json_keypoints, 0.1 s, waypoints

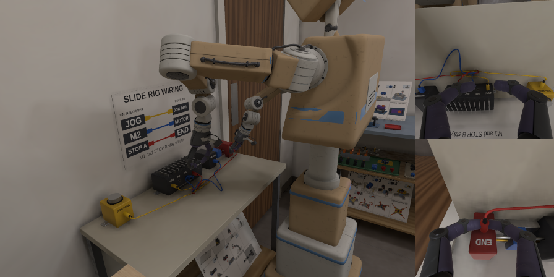R 499 -138 30, 49 2 -87, -3 100 0, 7, tips 0 -13 129, 0 11 130. L 357 307 162, 20 0 -98, 0 100 0, 30, tips 0 23 130, 0 -23 130. Base. Camera -212 934 550, 60 -73 -32, -78 -62 -6
{"right": {"points": [440.9, -139.7, 134.7, 499.9, -151.4, 30.0, 499.0, -124.2, 30.0], "thumb": [0.0, -12.7, 129.0], "index": [0.0, 11.2, 129.8]}, "left": {"points": [333.1, 307.0, 279.1, 356.9, 332.2, 161.5, 357.1, 282.0, 161.5], "thumb": [0.0, 23.5, 129.7], "index": [0.0, -23.2, 130.4]}, "base": [0.0, 0.0, 0.000]}

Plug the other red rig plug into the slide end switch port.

{"right": {"points": [441.6, -140.4, 134.7, 500.3, -148.4, 29.9, 499.7, -128.4, 29.9], "thumb": [0.0, -9.7, 127.0], "index": [0.0, 4.7, 126.8]}, "left": {"points": [337.2, 318.1, 274.7, 360.7, 344.0, 156.9, 360.9, 291.3, 157.2], "thumb": [0.0, 26.5, 129.7], "index": [0.0, -25.7, 130.4]}, "base": [-0.2, -0.2, 0.000]}
